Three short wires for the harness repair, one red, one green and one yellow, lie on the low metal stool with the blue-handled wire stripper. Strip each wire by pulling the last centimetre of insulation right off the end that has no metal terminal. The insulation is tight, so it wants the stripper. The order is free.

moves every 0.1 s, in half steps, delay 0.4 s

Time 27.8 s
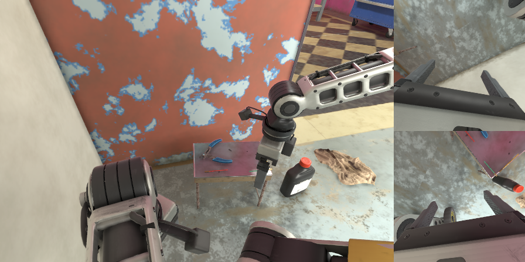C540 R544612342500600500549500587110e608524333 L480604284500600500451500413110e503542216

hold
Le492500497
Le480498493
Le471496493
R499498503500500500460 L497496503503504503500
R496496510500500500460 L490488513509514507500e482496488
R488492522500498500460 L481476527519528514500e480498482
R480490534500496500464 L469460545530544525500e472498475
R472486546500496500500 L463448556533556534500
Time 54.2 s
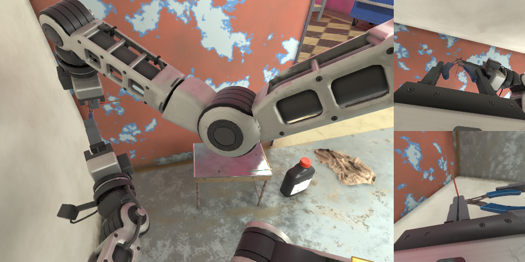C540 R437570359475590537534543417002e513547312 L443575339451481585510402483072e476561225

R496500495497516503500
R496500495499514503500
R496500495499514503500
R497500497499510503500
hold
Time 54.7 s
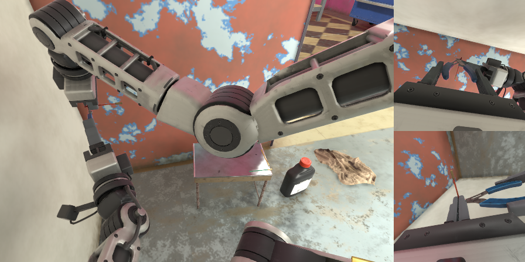C540 R437570358479590539521543412001e511546311 L443576338451481585509402483073e476561224

hold
R503500501498498501500
R506500504500492500500
R507502506502488499500
R504500505501484497500
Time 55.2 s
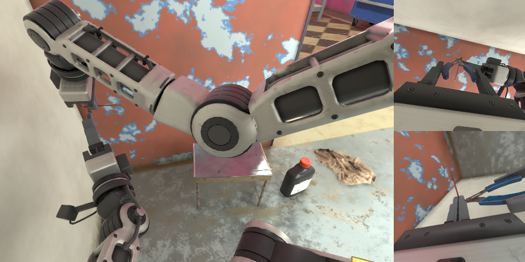C540 R437570358481590540514543411001e511545310 L443575338450481585509402483073e475561224

R502500506500482496500
R500500506503480497500
R500502506503478497500
R502502506503478497500e509508516
R502500506503486497500
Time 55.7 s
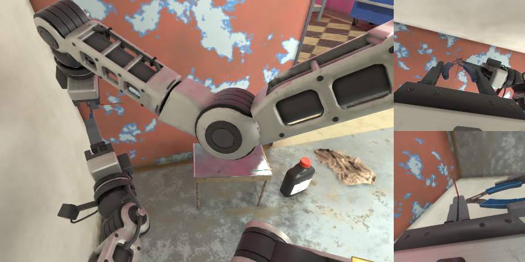C540 R438570359478590537526543413002e512547311 L444575339452481585510402483073e475561225

hold
hold
hold
R500502500501514502500
R498502496497528503500
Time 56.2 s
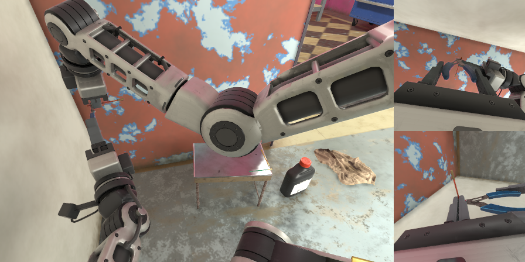C540 R438570360474590535539543419002e514548313 L444575339452481586510402483072e475561225

R495502493498534505500
R495502493498534505500
R495502493498530505500
R495500493498526505500
R496500495497522503500
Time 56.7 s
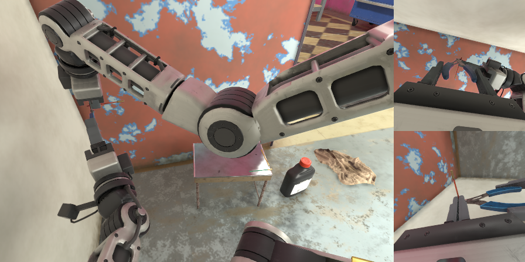C540 R438570359478590538525543413002e512547312 L444575339451481585510402483073e475561224

R496500495497520503500
R496500495497520503500
R496500495497518503500
R496500495497512503500
hold
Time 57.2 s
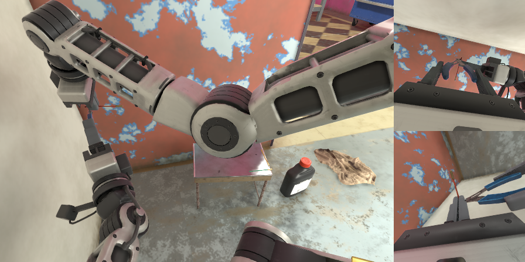C540 R438570358483590541507542410001e510545310 L443576338451481585509402484073e475561224

hold
R498498501501480497500
R497498503503456492500
R499498507504444490500 L508498503
R499500507504438490500
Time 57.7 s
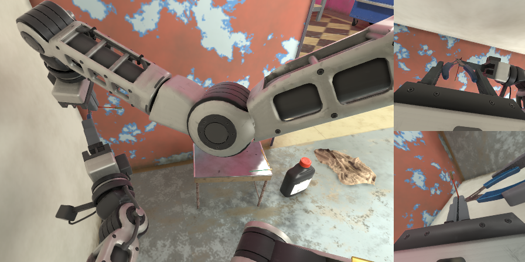C540 R437571358485590541498542409002e509544309 L443576338451481585509402483073e475561224

R500500511506432489500
R500500511508428488500e521512535
R498500512508430488500e518506538
R498500512506432489500e513500536
R496498512506438489500e507492534
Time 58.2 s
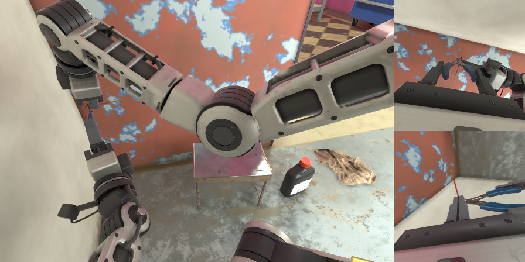C540 R437570359473590534546543422002e513548313 L444575339451481585510402483072e476561225

R496498512507444491500
R495498515508454492500
R496498517506468493500
R497496519503482497500
R495496519
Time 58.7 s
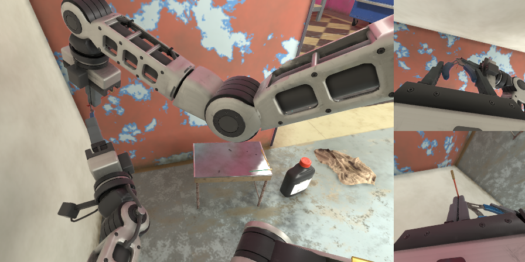C540 R437570361466592521585540464001e516547322 L444575339452481586510402484072e475561225

R496496521
R494496522505502502500
R496494521
hold
hold
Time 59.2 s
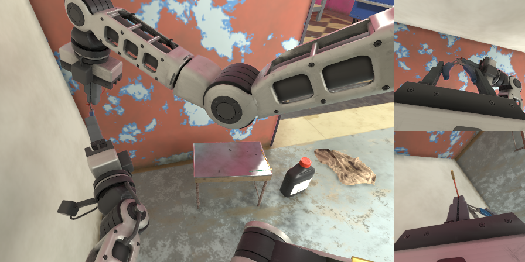C540 R436570362466593515591537479001e515545325 L443575340452482586510402484071e475560225

R498496520
hold
R495494524507494501500
R494494528509484501500
R493494531509480501500
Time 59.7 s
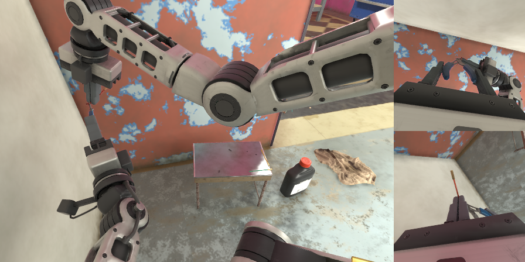C540 R435570362466593515591536479002e515544325 L443575340452482586509402485071e475560226

R492494534509482501500
R492496518506488500500
R496498506
R500498504
hold
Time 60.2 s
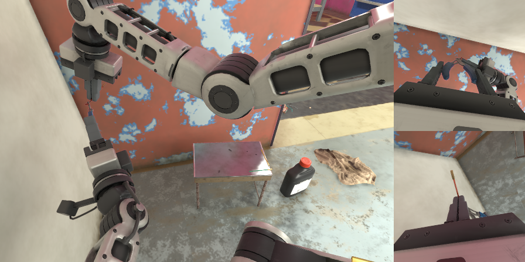C540 R435569366465593513593536491002e515542328 L443575339451481585510402484072e475560226

hold
R503502507500498500500
R512506514501494497500
R532520519504486494500
R550538521505476491500
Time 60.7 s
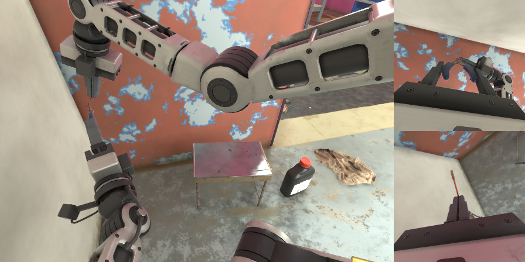C540 R434568368465593514593536495002e514540329 L444575339451480585510402483072e476561225

R570560517508464488500
R584574509511454485500
R588582505511450485500
R588582505509450485500
R588582505508450484500
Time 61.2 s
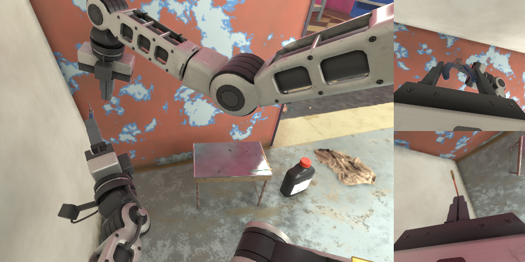C540 R444576372469594512595530513002e521546332 L444575339451480585510402483072e475561225

R590580504508450484500
R590580504507450484500
R588582505507448484500
R588582505505448485500
R591580506503448486500
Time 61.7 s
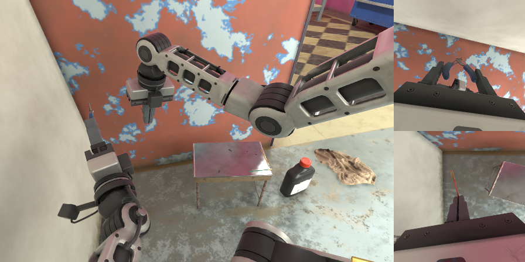C540 R466596373477597508583515553002e538558335 L444575339451480585510402483072e475561225

R589580506504448488500
R588580505502448488500
R590580504501448487500
R589580506499450487500
R587580505500450489500
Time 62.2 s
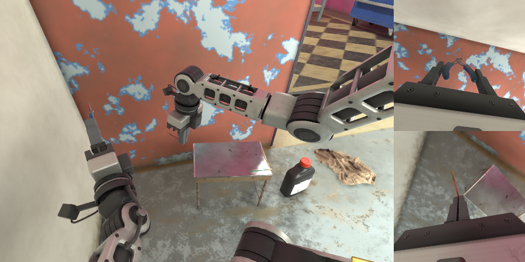C540 R492620375488599504546502589002e562565337 L444575339451480585510402483071e475561225

R581578503498452490500
R564572502499462492500
R545562503500474494500
R522548500
R506534500500496500500
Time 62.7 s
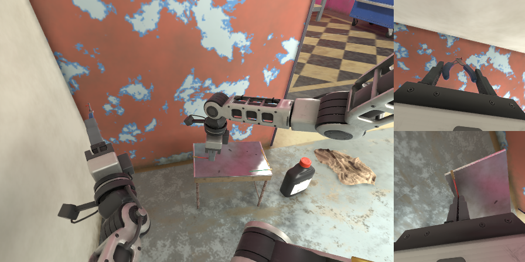C540 R515642376497600500501500600002e575565339 L444575339451480585510402483071e475561225

R500520500
R500510500
hold
R500500500500500500514
hold
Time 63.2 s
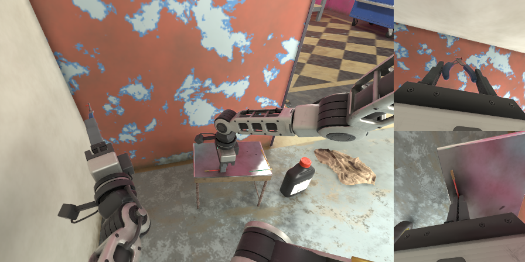C540 R522653376500600500489500599002e573566338 L444575339451480585510402483071e476561225

hold
hold
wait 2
R500492500
R498478501
R488458498501498502500
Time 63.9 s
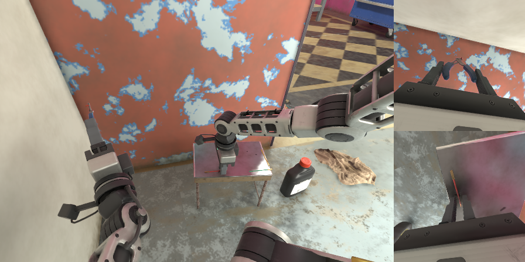C540 R521654376500600500489500599016e573566338 L444575339451480585510402483071e476561225

R473442498503496503500
R453430496506492504500
R432420493509490505500
R420416490509488507500
R414416490509488507500
R411416489511486506500
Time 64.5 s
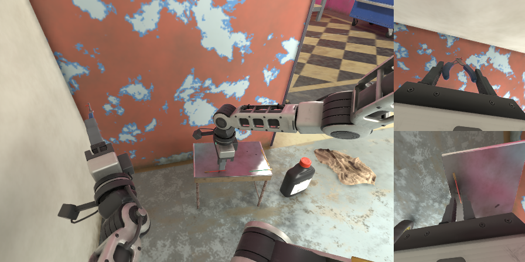C540 R518644376498600502487498599016e576564339 L444575339451480585510402483071e475561225

R411414489511486506500
R413414488511486506500
R414414490511488506500
R412414491512488508500
R412414491512486508500
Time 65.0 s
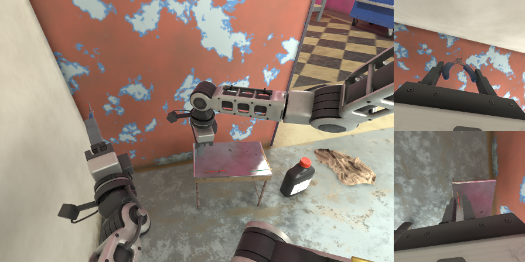C540 R496621373492599511476487596016e566562342 L444575339451480585510402483072e476561225

R413414488513486505500
R414414490513488505500
R411414489513488505500
R414414490513488505500
R413414488513486505500
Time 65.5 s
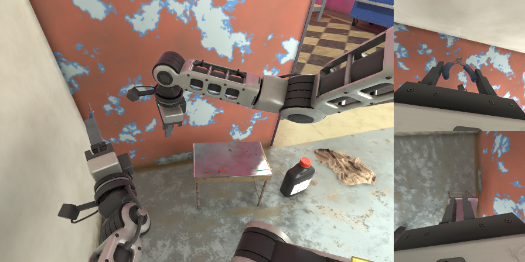C540 R474600371484597519466476591016e553558344 L444575339451480585510402483072e476561225

R413416488512488504500
R416422485512488504500
R421434481510490504500
R432458472508494503500
R446480464
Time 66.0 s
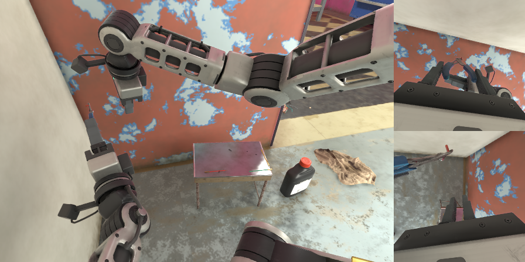C540 R449575368477593529456463582016e528543343 L444575339451480585510402483072e476561225

R466500464501498502500
R484510466
R501518471
R510518476
R512516486
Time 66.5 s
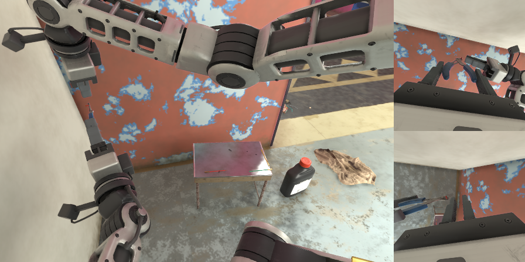C540 R431562360473590534452457577016e514533335 L444575339451480585510402483072e476561225

R507510491
hold
hold
hold
R500506500
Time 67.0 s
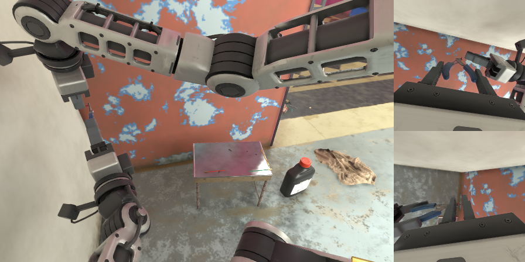C540 R431566354472590534452456576016e516537334 L444575339451480585510402483072e475561225

R501510502
R503516503
R504516505
R503512503
R503504503
hold
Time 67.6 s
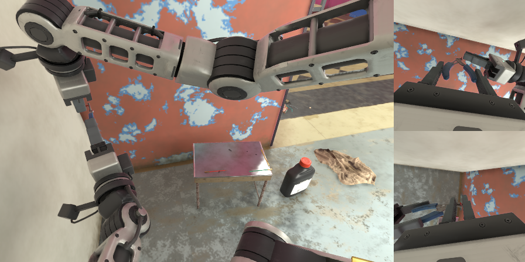C540 R431568354472590534452457576016e516538334 L444575339451480585510402483072e476561225

hold
R500500500500500500485
hold
L498500501500500500490
L496498502500498500490
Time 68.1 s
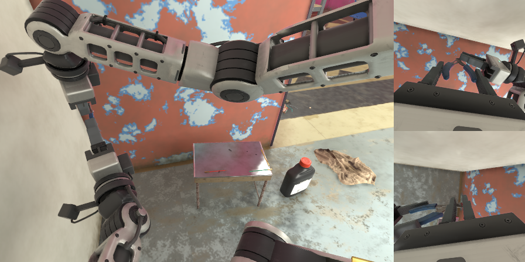C540 R432570355472590534452457576016e517539334 L444575339451480585510402483072e475561225

L496498502500498500490
L496498502500498500490
hold
hold
hold
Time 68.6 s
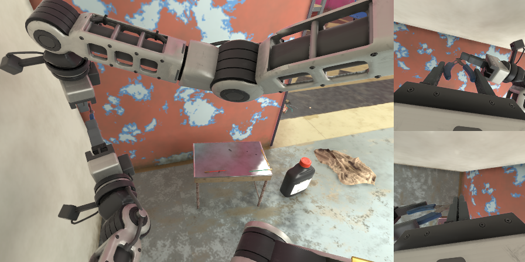C540 R432570355472590534453456576002e517539334 L444576338451480585510402483067e476561224

hold
R500500500 L496498502500500500509
R499498503 L496498502500500500510
hold
R500498500 L503500501500500500493
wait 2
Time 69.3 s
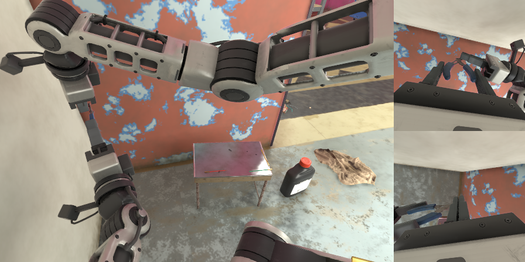C540 R432570355472590534452456576002e517539334 L444575339452480585510402483078e475561224

R499500498
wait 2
R501500497 L500500500500500500506
hold
R502502499 L500500500500500500505
R501502497
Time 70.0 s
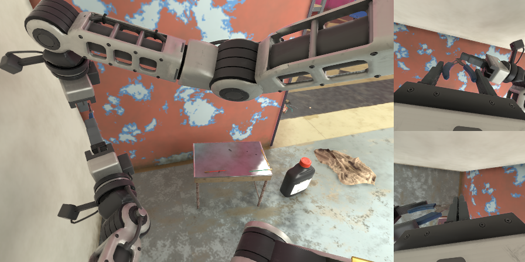C540 R432570356472590534452456576002e517539334 L444575339451480585510402483072e475561224

L498498501500500500504
R501500497
L500498500500500500504
R498502496 L500500500
R495502493 L500500500500500500504
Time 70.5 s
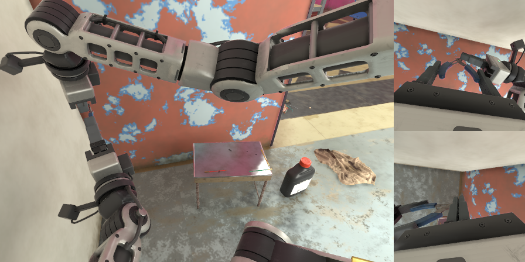C540 R432570355472590534452457576002e517539334 L444575339451480585510402483088e476561224

R490500491 L500500500
R487498490
R491498495
hold
hold
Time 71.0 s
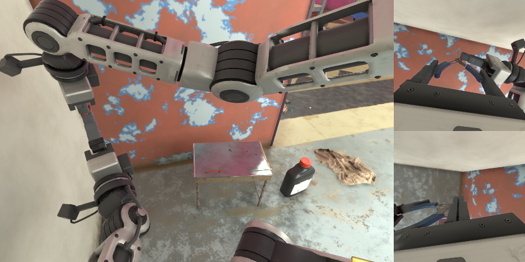C540 R432570354472590534452457576002e516539333 L444575339451480585510402483096e475561224

R495492504
R494482511
R495472519
R501466528
R517474536
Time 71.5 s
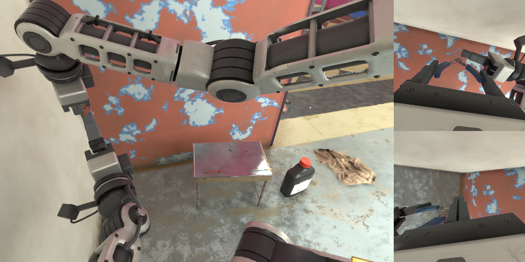C540 R430570353472590534452457576002e515537333 L444575339451480585510402483096e475561224

R536486539
R555510540500494496500
R569528536501490491500
R586550530499484487500
R595562526498478486500
